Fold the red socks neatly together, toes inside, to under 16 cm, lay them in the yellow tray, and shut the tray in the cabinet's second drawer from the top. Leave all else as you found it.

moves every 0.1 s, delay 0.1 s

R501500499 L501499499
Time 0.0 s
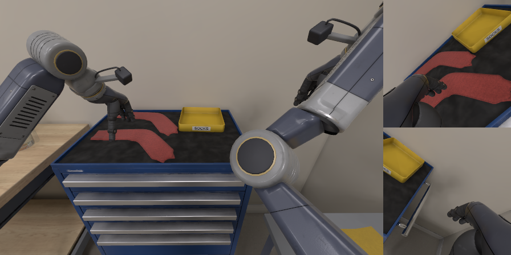C529 R576540346500600500512500599096t515488623i521606624m504606625r487607622l472604602e530545302 L447558356500600500488500401096t515512623i521394624m504394625r488393622l472396602e394557296 E507529

R501498499 L501497499
R501492499e500493500 L501492499e501493501
R501485498e500486500 L501485498e500486500
R501479498e501481500 L501479498e501481501
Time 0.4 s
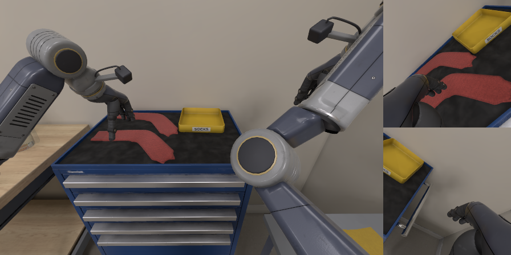C529 R576539346500600500512500599096t515488623i521606624m504606625r487607622l472604602e531546301 L447557356500600500488500401096t515512623i521394624m504394625r488393622l472396602e394558296 E507529

R501476498e502478500 L500475498e502478502
R501475499e502477500 L501474499e502477502
R501477499e501479500 L501477499e501478501
R500480499e500481500 L501480499e500480500
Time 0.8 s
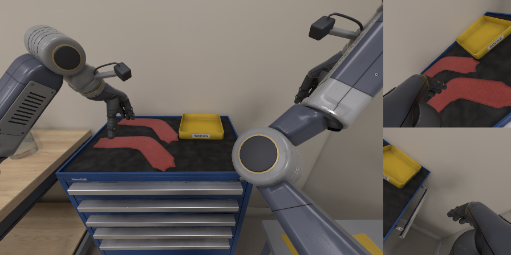C529 R576538346500600500512500599096t515488623i521606624m504606625r487607622l472604602e531545302 L447556356500600500488500401096t515512623i521394624m504394625r488393622l472396602e395557297 E507529

R500482498e499482500 L500482499e500482500
R501482498e500482500 L500482499e500482501
R501481499e501482501 L501481498e501482501
R501480499e501481501 L501480498e501481501
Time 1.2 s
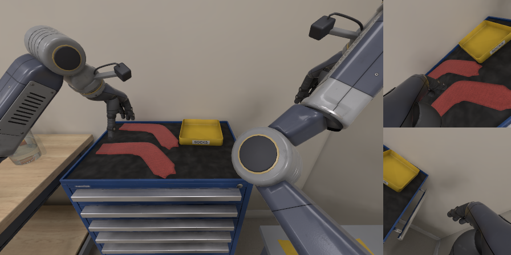C529 R576538345500600500512500599096t515488623i521606624m504606625r487607622l472604602e531545301 L447556356500600500488500401096t515512623i521394624m504394625r488393622l472396602e395557297 E507529

R501479498e500480500 L501478499e501479501
R501479498e500480500 L501479499e501480501
R501482498e499483501 L501482498e500482501
R501488499e498487501 L501487498e499486500
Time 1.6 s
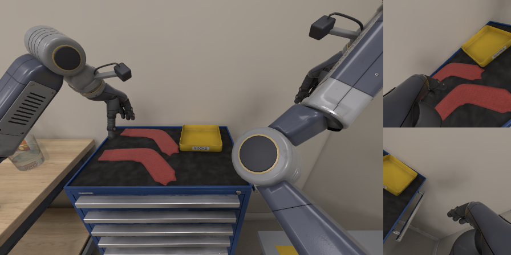C529 R576538345500600500512500599096t515488623i521606624m504606625r487607622l472604602e531545301 L447556356500600500488500401096t515512623i521394624m504394625r488393622l472396602e395557297 E507529

R500495499
hold
hold
L501498499
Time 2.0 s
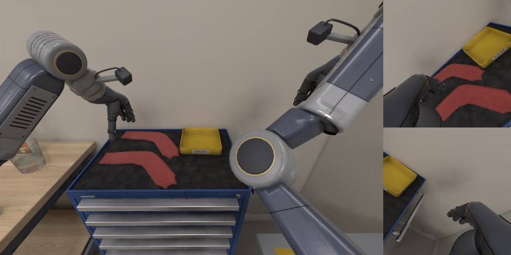C529 R576540346500600500511500599096t515488623i521606624m504606625r487607622l472604602e530545302 L447558355500600500489500401096t515512623i521394624m504394625r488393622l472396602e394557296 E507529

hold
E500502
E500518
E501545
E502569
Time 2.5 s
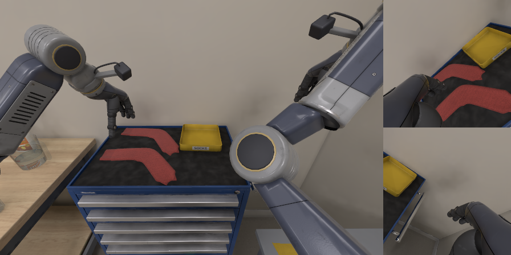C531 R576538346500600500512500599096t515488623i521606624m504606625r487607622l472604602e530544302 L447557356500600500488500401096t515512623i521394624m504394625r488393622l472396602e394556297 E507531

E502577
E501562
hold
hold
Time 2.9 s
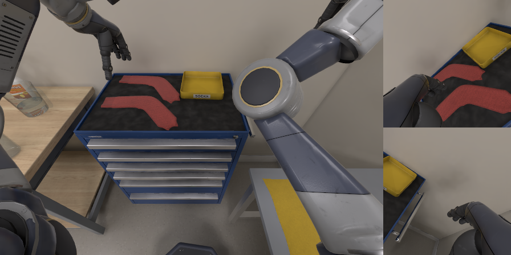C548 R577532348500600500512500599096t515488623i521606624m504606625r487607622l472604602e531538304 L448551359500600500488500401096t515512623i521394624m504394625r488393622l472396602e395550300 E507548

hold
hold
hold
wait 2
Le504505505
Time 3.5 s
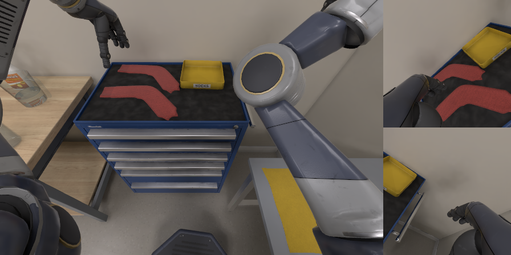C550 R577532348500600500512500599096t515488623i521606624m504606625r487607622l472604602e531537305 L448550359500600500488500401096t515512623i521394624m504394625r488393622l472396602e395549300 E507550

Le509512511
Le513518515
Le513518514
hold
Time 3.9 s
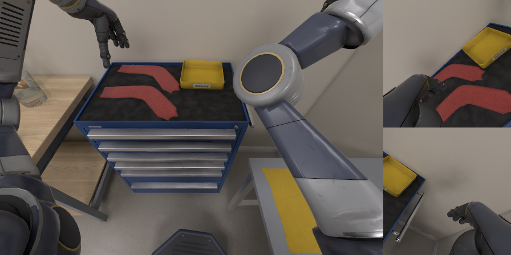C550 R577532348500600500512500599096t515488623i521606624m504606625r487607622l472604602e531538305 L447550359500600500488500401096t515512623i521394624m504394625r488393622l472396602e398554304 E507550

hold
hold
hold
hold
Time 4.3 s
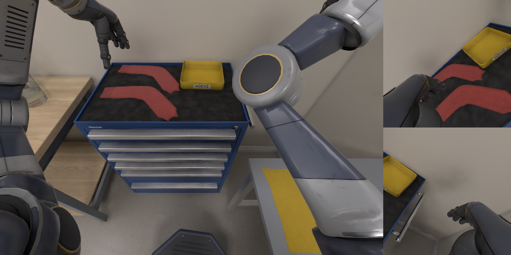C550 R576532348500600500512500599096t515488623i521606624m504606625r487607622l472604602e531538305 L447551359500600500488500401096t515512623i521394624m504394625r488393622l472396602e399557306 E507550

B500501500
B503507499
B508517496
B514528493
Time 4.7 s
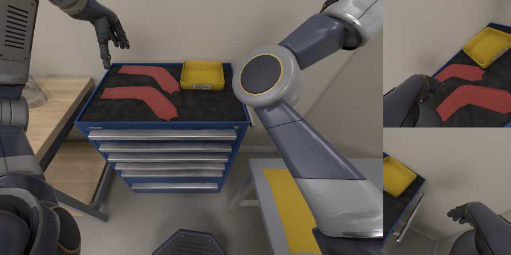C550 R576532348500600500512500599096t515488623i521606624m504606625r487607622l472604602e530538305 L447550359500600500488500401096t515512623i521394624m504394625r488393622l472396602e399557306 E507550

B518539492
B522547490
B525552488
B526556488
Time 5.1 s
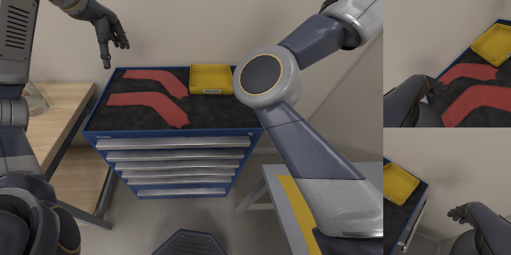C550 R576533349500600500512500599096t515488623i521606624m504606625r487607622l472604602e533538303 L447551360500600500488500401096t515512623i521394624m504394625r488393622l472396602e401557304 E507550

B526557488
B526555488
B525552488
B522546490
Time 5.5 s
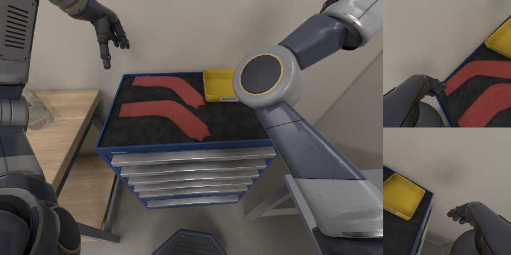C550 R577532348500600500512500599096t515488623i521606624m504606625r487607622l472604602e533538303 L448551359500600500488500401096t515512623i521394624m504394625r488393622l472396602e402557304 E507550

B518538492
B513528494
B508517496
B503507498
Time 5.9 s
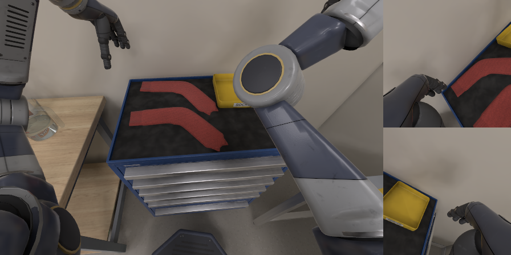C550 R577532348500600500512500599096t515488623i521606624m504606625r487607622l472604602e533538303 L448551359500600499488500401096t515512623i521394624m504394625r488393622l472396602e402556304 E507550

hold
hold
hold
hold
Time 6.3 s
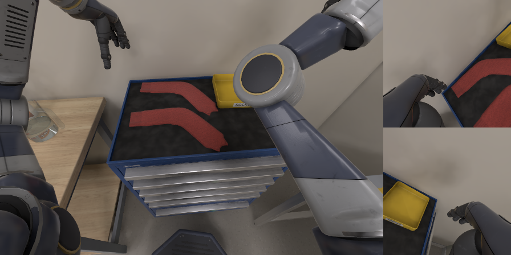C550 R577532348500600500512500599096t515488623i521606624m504606625r487607622l472604602e530538305 L448550359500600500488500401096t515512623i521394624m504394625r488393622l472396602e399557307 E507550

hold
hold
hold
hold
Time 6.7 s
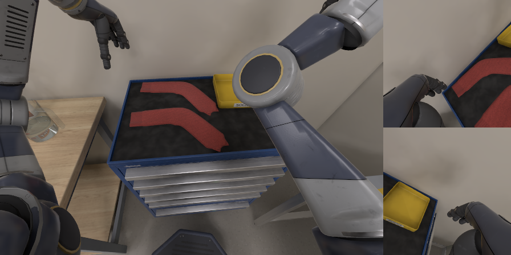C550 R576532348500600500512500599096t515488623i521606624m504606625r487607622l472604602e531538305 L447551359500600500488500401096t515512623i521394624m504394625r488393622l472396602e400557306 E507550

R501499499
R501497501502500499500
R501494504504500497500e504505503
R501490507506500496500e506507504
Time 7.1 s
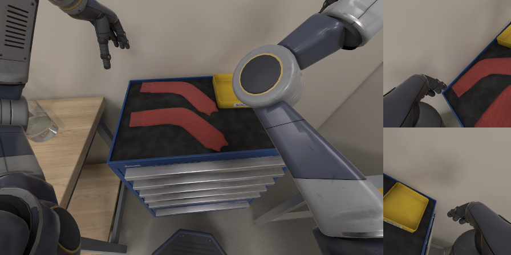C550 R577532349501600502512498599096t515488623i521606624m504606625r487607622l472604602e530538305 L447551359500600500488500401096t515512623i521394624m504394625r488393622l472396602e399557306 E507550

R501486510507500495500e507508504
R499482513509499493500e510510505
R496480516511498491500e511513506
R492479519512497491500e515515507
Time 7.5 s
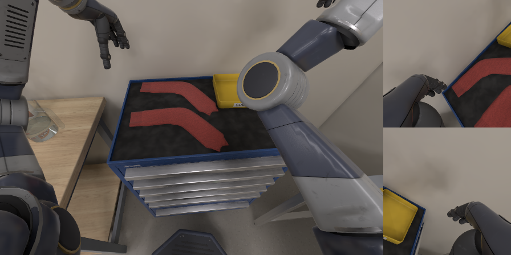C550 R576525355511598514511485598096t515488623i521606624m504606625r487607622l472604602e534541307 L447551359500600500488500401096t515512623i521394624m504394625r488393622l472396602e399557306 E507550

R487479522513495490500e516516507
R481482524512493489500e516518506
R474486525511491490500e519518506
R467492526510489491500e523519506
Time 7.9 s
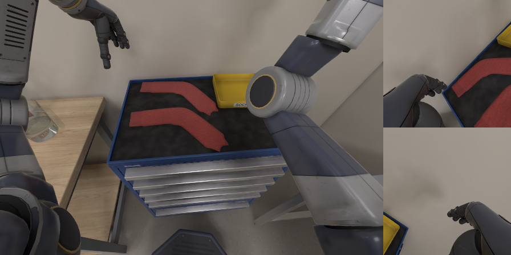C550 R570516367525591532498467594096t515488623i521606624m504606625r487607622l472604602e540547309 L447551359500600500488500401096t515512623i521394624m504394625r488393622l472396602e399557306 E507550

R462501527507487491500e523521504
R457512527504486492500e524519503
R454524525502485495500e523520502
R453535522498484497500e524521500
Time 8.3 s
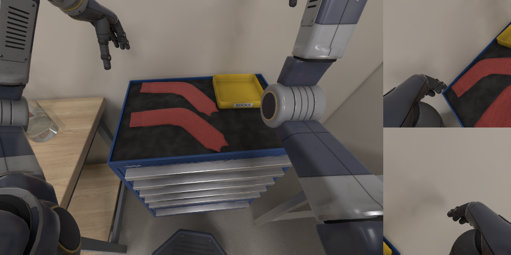C550 R552519379529584545476461589096t515488623i521606624m504606625r487607622l472604602e550556311 L448551359500600500488500401096t515512623i521394624m504394625r488393622l472396602e399557306 E507550

R454546519495484499500e524520499
R457553514492485501500e522518498
R460560509489486503500e522519496
R465563504487487504500e521515496
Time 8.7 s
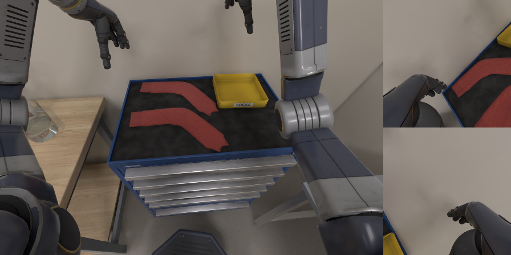C550 R531540387521588542455470584096t515488623i521606624m504606625r487607622l472604602e560564311 L448551359500600500488500401096t515512623i521394624m504394625r488393622l472396602e399557306 E507550

R471564499486489505500e520515495
R476561494486492507500e518514495
R481557491486494507500e515513495
R486551489486496507500e513511495
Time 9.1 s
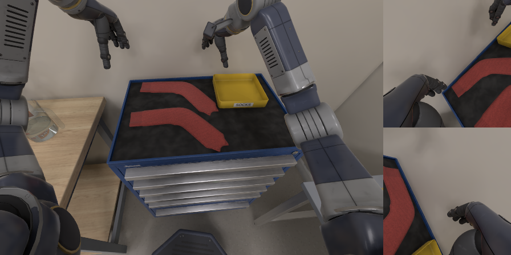C550 R518567386509596525445484582096t515488623i521606624m504606625r487607622l472604602e569570309 L447551359500600500488500401096t515512623i521394624m504394625r488393622l472396602e399557306 E507550

R489544488487497506500e511507496
R492535489489498505500e508507496
R494526491492499504500e506505497
R497518493495500503500e504504498
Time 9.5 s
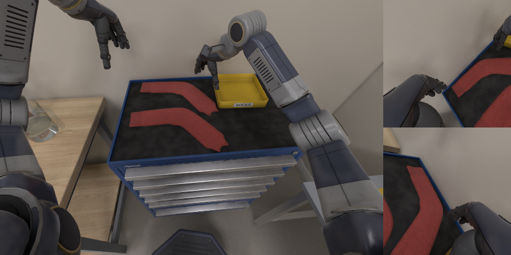C550 R513586381501600507442495582096t515488623i521606624m504606625r487607622l472604602e574574307 L447551359500600500488500401096t515512623i521394624m504394625r488393622l472396602e399557306 E507550

R499510495497500502500e502503499
hold
hold
hold
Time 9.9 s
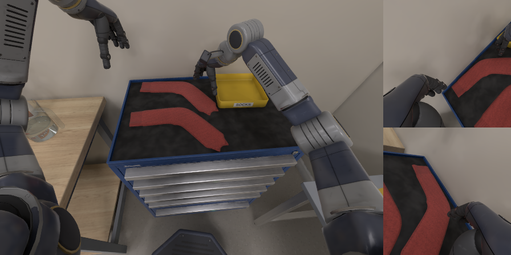C550 R512590380498600503442497582096t515488623i521606624m504606625r487607622l472604602e575575306 L447551359500600500488500401096t515512623i521394624m504394625r488393622l472396602e399557306 E507550

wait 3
R501499498
hold
R501499498
hold
hold
R501511498t500505501i500496501m500495500r500495500l500497502 L501507507502507501500t500495501i500504501m500505500r500505500l500503502e495504496
R501523498t500512501i500488501m500488500r500488500l500491505 L502515515503514503500t500489501i500512501m500512500r500512500l500509505e493507494
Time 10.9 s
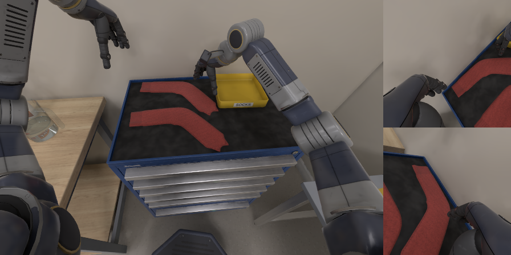C550 R512590380498600503442496582096t515488623i521606624m504606625r487607622l472604602e575575306 L447551359500600500488500401096t515512623i521394624m504394625r488393622l472396602e399556306 E507550

R501528499t500511501i500487501m500488500r500488500 L502518518504516503500t500489501i500513501m500512500r500512500e495511496
R502526499500499501500t500513500i500488500m500488500r500488500l501491504 L502518519504516503500t500487500i500511500m500512500r500512500l501509504
R501515499t500502500i500501500m500499500r500494500 L502517518504516503500t500488500i500511500m500512500r500512500l501510503
R501505498500500500500t500513500i500495500m500497500r500494500l500494502 L502517517504517503500t500488500i500511500m500512500r500512500l500510502
